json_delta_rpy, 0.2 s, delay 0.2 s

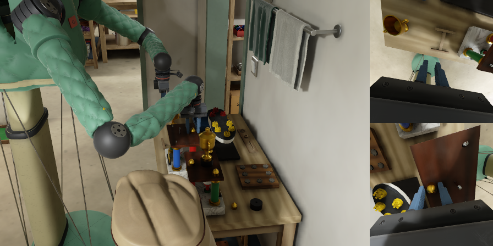R 646 -173 185, 0 -1 -100, -100 -8 0, 34. L 517 66 212, 0 0 -100, 9 -100 0, 18. Base. Camera 548 -1619 980, 4 88 -46, 100 -4 0

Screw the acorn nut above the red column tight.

{"right": {"position": {"x": -0.5, "y": -0.3, "z": -0.2}, "rotation": {"roll": 0.0, "pitch": -0.2, "yaw": 23.3}}}
